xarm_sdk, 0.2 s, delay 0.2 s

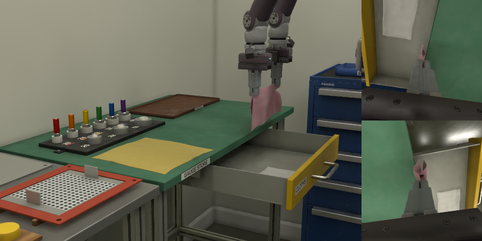R 482 -239 984, 0 0 -100, -100 -1 0, 3. L 479 -37 983, -1 0 -100, 100 2 -1, 2. Base. Camera -116 1399 1262, 50 -83 -23, -86 -52 -1
right.set_servo_cartesian([482.0, -238.7, 984.1, 180.0, 0.1, -89.2])
right.set_gripper_position(23)
left.set_servo_cartesian([479.4, -37.3, 982.6, -179.7, 0.2, 91.0])
left.set_gripper_position(21)
base.move(0.0, 0.0, 0.0)

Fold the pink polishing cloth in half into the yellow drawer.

right.set_servo_cartesian([479.4, -233.0, 966.5, 180.0, 0.0, -89.2])
right.set_gripper_position(0)
left.set_servo_cartesian([476.8, -31.1, 965.0, -179.7, 0.2, 91.0])
left.set_gripper_position(9)
base.move(0.0, -0.1, 0.0)
